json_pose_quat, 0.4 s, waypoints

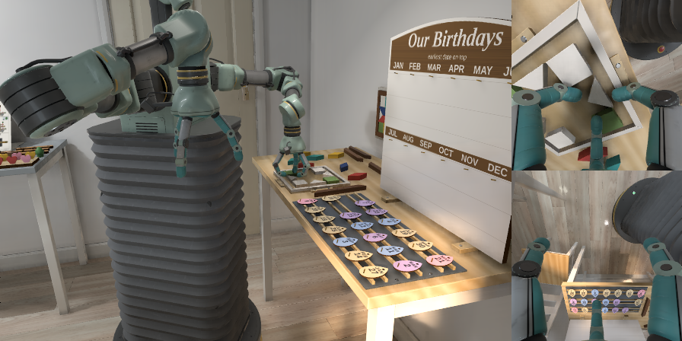R 276 -354 257, 0 0 -100, 0 100 0, 142, tips 0 -82 147, 71 41 147, -71 41 147. L 354 239 26, 1 -1 -100, -87 -49 0, 47, tips 0 32 133, 27 -16 132, -27 -16 133. Base. Camera 604 -1030 468, -28 91 -31, 96 28 -4
{"right": {"position": [0.276, -0.354, 0.257], "rotation": [0.001, 0.000, -1.000, -0.001], "gripper": 0.142, "thumb": [0.000, -0.082, 0.147], "index": [0.071, 0.041, 0.147], "middle": [-0.071, 0.041, 0.147]}, "left": {"position": [0.354, 0.239, 0.026], "rotation": [0.002, 0.864, -0.504, 0.007], "gripper": 0.047, "thumb": [0.000, 0.032, 0.133], "index": [0.027, -0.016, 0.132], "middle": [-0.027, -0.016, 0.133]}, "base": [0.000, 0.000, 0.000]}

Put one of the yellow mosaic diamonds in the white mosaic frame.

{"right": {"position": [0.275, -0.354, 0.257], "rotation": [0.001, 0.000, -1.000, 0.000]}, "left": {"position": [0.348, 0.315, 0.055], "rotation": [0.002, 0.911, -0.412, 0.005], "gripper": 0.048, "index": [0.027, -0.015, 0.132], "middle": [-0.027, -0.015, 0.132]}}
